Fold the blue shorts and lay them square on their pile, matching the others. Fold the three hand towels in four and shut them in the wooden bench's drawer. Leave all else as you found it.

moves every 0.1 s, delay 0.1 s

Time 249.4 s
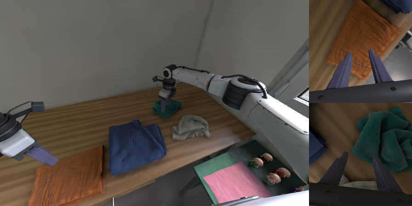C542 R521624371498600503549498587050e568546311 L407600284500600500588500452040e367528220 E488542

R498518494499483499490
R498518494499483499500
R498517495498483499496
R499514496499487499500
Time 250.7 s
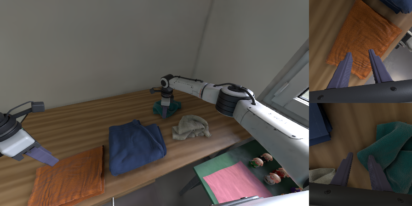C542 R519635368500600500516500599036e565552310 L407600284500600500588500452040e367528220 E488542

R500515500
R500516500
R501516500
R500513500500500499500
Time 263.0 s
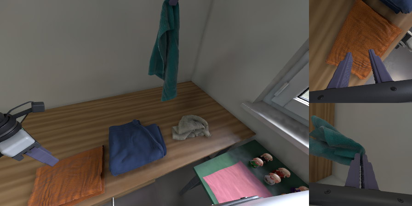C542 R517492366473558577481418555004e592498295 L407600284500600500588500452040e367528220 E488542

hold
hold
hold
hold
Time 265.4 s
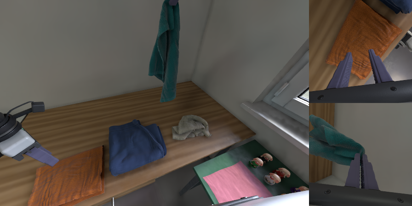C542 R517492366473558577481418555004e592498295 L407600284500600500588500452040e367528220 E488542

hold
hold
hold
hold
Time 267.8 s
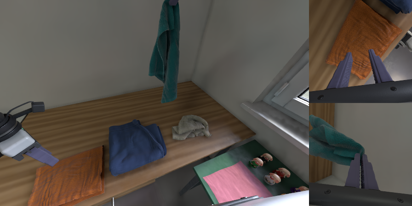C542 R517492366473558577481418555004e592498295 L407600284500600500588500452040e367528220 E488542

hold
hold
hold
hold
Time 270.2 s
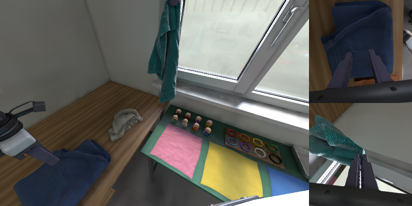C542 R517492366473558577481418554004e595498292 L407600284500600500588500452040e368528225 E488542

B492501424
B492501428
R499500500 B492500432
B493500437
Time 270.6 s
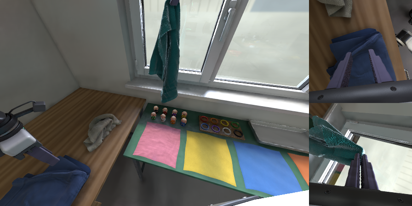C542 R517492366473558577481418554004e595498292 L407600284500600500588500452040e368528224 E488542

B494500443
R499500500 B495500449
B495500456
B496500463
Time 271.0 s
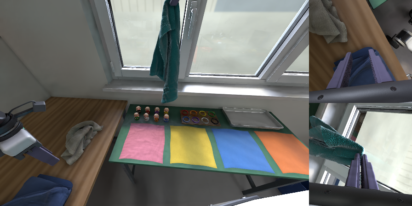C542 R517492366473558577481418554004e594498294 L407600284500600500588500452040e368528223 E488542

L499500499 B497500470
R499500500 B498500478
B498500486
R498500500 L499500499
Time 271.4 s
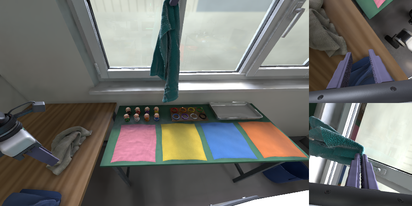C542 R517492366473558577481418554004e592498295 L407600284500600500588500452040e367528221 E488542

B495500499
B486500501
R500499499500500501500 B473500501
B462500500
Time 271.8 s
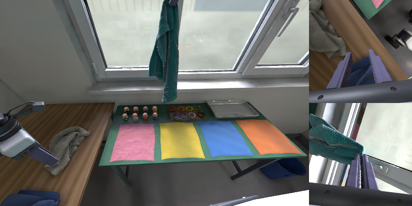C542 R517492367473558577481419555004e592498293 L407600284500600500588500452040e368528218 E488542

B453500500
R501499498500500500500 B445500500
B440500500
B436500500
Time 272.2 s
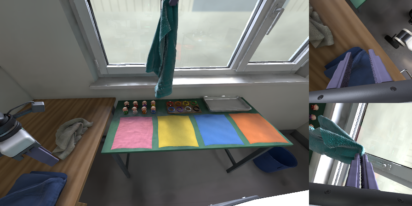C542 R517492366473558577481418555004e593498292 L407600284500600500588500452040e368528217 E488542

B435500501
B435500501
B438500501
B443500500
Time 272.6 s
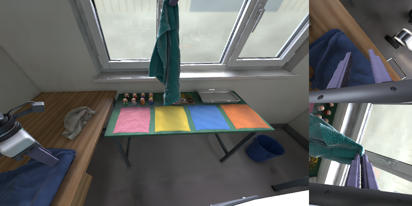C541 R517492366473558577481418555004e593498292 L407600284500600500588500452040e368528217 E488542

R500500501 B450500500
B458500500
B467500500
B478500500
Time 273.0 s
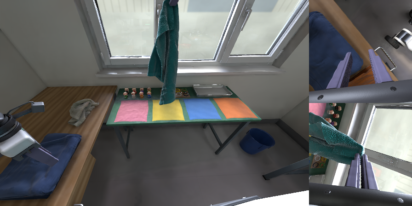C541 R517492366473558577481418554004e592498294 L407600284500600500588500452040e368528219 E488542

B490500501
B498500503
L500501502 B501500508
B500500515
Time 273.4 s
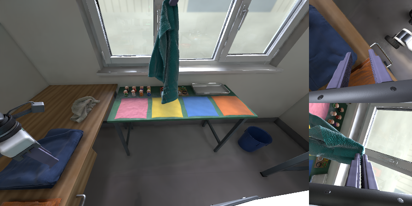C542 R517492366473558577481418555004e592498296 L407600284500600500588500452040e367528220 E488542

B498500523
R499499499 B497500531
L499500499 B497500538
R498500500 B497500544
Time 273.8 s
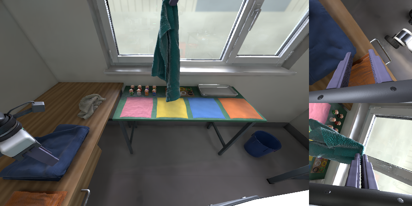C541 R517492366473558577481418555004e590498297 L407600284500600500588500452040e367528218 E488542

B497500550
L500500499 B496500556
B496500562
B496500566
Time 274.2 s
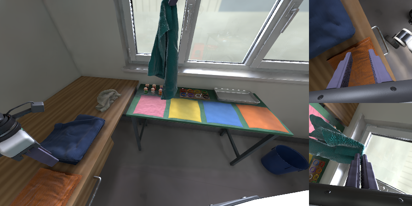C542 R516492366473558577481418555004e589498297 L407600284500600500588500452040e367528216 E488542

R499499500500499500500 B496500570
B495500574
B495499578
B495499580
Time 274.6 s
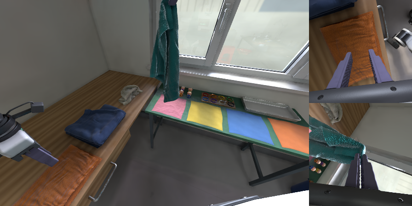C542 R516492367472558577481419555004e589498298 L407600284500600500588500452040e367528215 E488542

B495500582
B495500583
R499500499 L499500499 B495500583
B495500583
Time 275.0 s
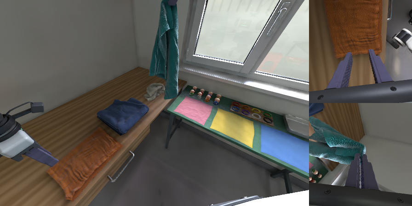C542 R516492367473558577481419555004e589498298 L407600284500600500588500452040e367528215 E488542

B495499582
B494499580
B495500578
B495500575
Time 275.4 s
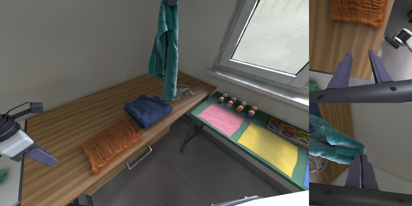C542 R516492366473558577481419555004e589498298 L407600284500600500588500452040e367528215 E488542

B496500571
R501500500 B496500567
B496500562
L500500501 B496499557
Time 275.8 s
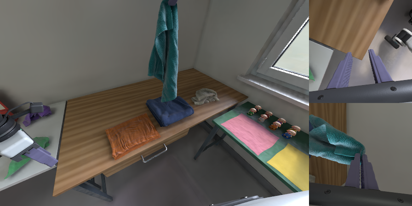C542 R516492367473558577481419555004e592498295 L407600284500600500588500452040e367528220 E488542

B497499551
R501500500 B497500545
L501500500 B498500539
B498500532
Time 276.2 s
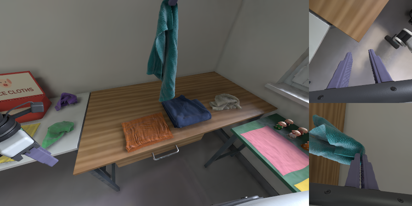C542 R516492367473558577481419555004e591498297 L407600284500600500588500452040e367528218 E488542

R501500500 B498500525
R502500500 B499500517
Re502497497 L501500501 B500500510
R501500500
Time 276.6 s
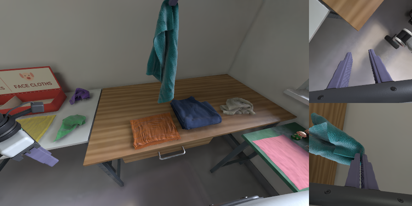C541 R516492366472558577481418555004e592497295 L407600284500600500588500452040e367528220 E488542

hold
hold
hold
hold
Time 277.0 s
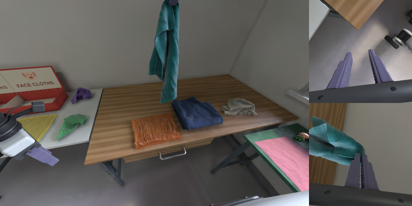C542 R517492366472558577481418555004e592497295 L407600284500600500588500452040e367528220 E488542

hold
hold
hold
hold
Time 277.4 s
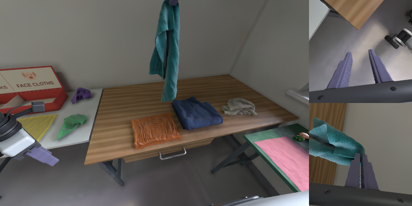C542 R517492366472558577481418555004e592497295 L407600284500600500588500452040e367528220 E488542

hold
hold
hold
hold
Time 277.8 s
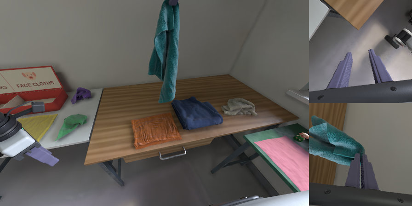C542 R517492366472558577481418555004e592497295 L407600284500600500588500452040e367528220 E488542

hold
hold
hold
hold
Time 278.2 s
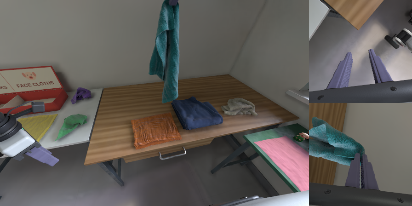C542 R517492366472558577481418555004e592497295 L407600284500600500588500452040e367528220 E488542

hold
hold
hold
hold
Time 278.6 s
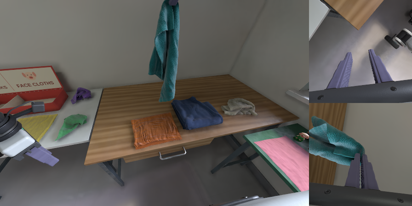C542 R517492366472558577481418555004e592497295 L407600284500600500588500452040e367528220 E488542

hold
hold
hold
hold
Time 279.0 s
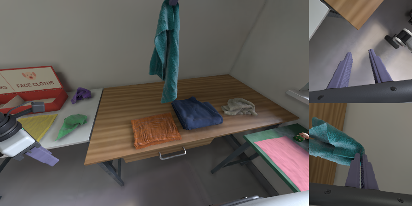C542 R517492366472558577481418555004e592497295 L407600284500600500588500452040e367528220 E488542

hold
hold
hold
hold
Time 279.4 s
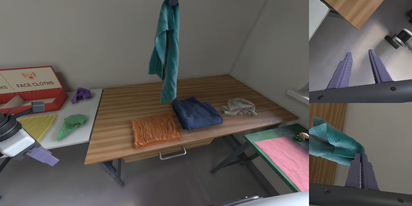C542 R517492366472558577481418555004e592497295 L407600284500600500588500452040e367528220 E488542

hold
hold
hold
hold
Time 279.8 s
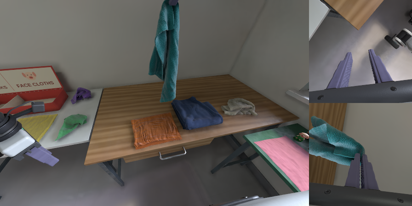C542 R517492366472558577481418555004e592497295 L407600284500600500588500452040e367528220 E488542

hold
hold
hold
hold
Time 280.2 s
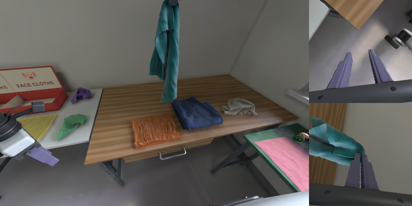C542 R517492366472558577481418555004e592497295 L407600284500600500588500452040e367528220 E488542

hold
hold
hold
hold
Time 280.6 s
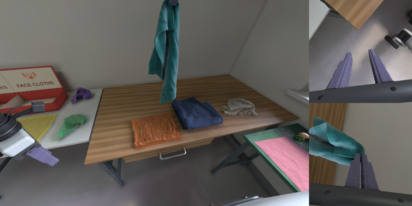C542 R517492366472558577481418555004e592497295 L407600284500600500588500452040e367528220 E488542

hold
R496500500 L506496505503499499500
R492499501 L512492511506498498500
R487499501 L518489518510497497500
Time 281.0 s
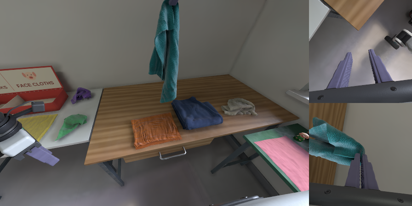C542 R515492366472558577481418555004e591497295 L409598286501600503588501453040e367528221 E488542

R484499502 L522486522512497496500
R483499502 L524484523513497496500
R483499502 L524484523513496495500
R483499502 L524484523513496495500
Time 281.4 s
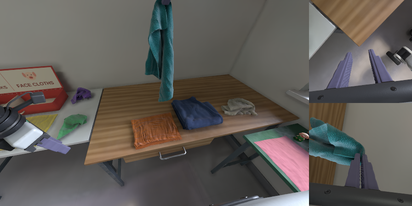C542 R509491367472558577481419555004e585495297 L418592295505598521591504458040e368527222 E488542

R483499502 L524484523513496496500
R483499502 L524483523513496496500
R483499502 L524483523513497495500e502494507
R483499501 L523483522513497495500
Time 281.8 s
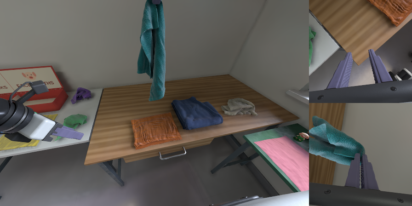C542 R501491368472558577481419555004e578493298 L429585305510591539593505464040e369525226 E488542

R483499501 L523483522513496495500
R484499502 L524483522513496495500
R483499502 L524483522513496496500
R483499502 L523482523513496496500
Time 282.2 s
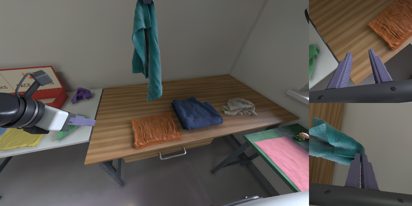C542 R494490369473558577481419555004e572492298 L439578315513581557596505471040e371523232 E488542

R483499502 L523482523513497495500
R483499502 L523482522513497496500
R483499502e485495497 L523482522513496496500e510495522
R484498502 L523482522513496495500
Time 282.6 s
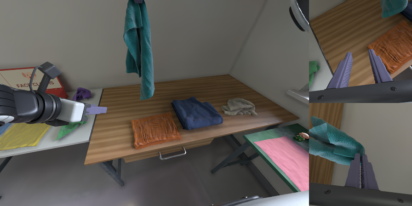C542 R486490370473558577481419555004e564491298 L449570325514568572597504477040e375522242 E488542

R484498501 L522481521513496495500
R483498501 L522481521513496496500
R483499502 L522482520513497496500
R487499502 L517486516510497497500
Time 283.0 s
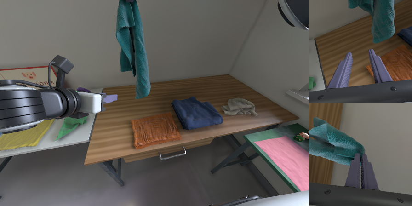C542 R478489371473558577481419555004e557490297 L461561335513550586599501484040e381522253 E488542

R491499501 L511490511507498498500
L506495506504499499500
hold
hold
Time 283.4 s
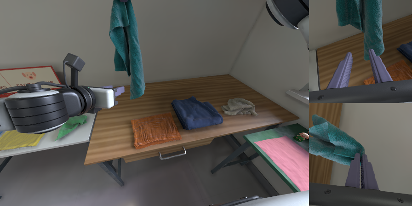C542 R476489371472558577481418555004e554489297 L464558338512544589599500487040e384523257 E488542

hold
hold
hold
L500500499
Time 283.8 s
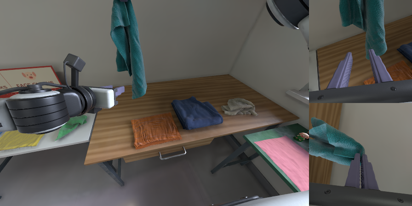C542 R476489371472558577481418555004e554489297 L464558338512544589599500486040e383523257 E488542

hold
hold
R499500500
hold
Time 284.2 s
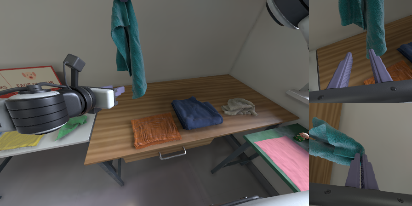C542 R476489371472558577481418555004e554489297 L464558338512544589599500486040e383523257 E488542

hold
hold
hold
hold
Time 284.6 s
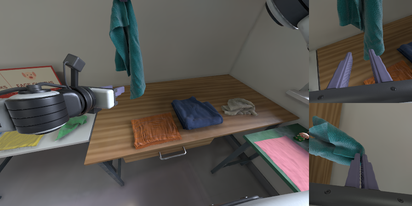C542 R476489371472558577481418555004e554490297 L464558338512544589599500486040e383523257 E488542

hold
hold
hold
hold
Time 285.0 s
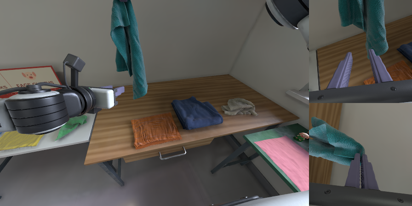C542 R476489371472558577481418555004e554490297 L464558338512544589599500486040e383523257 E488542

hold
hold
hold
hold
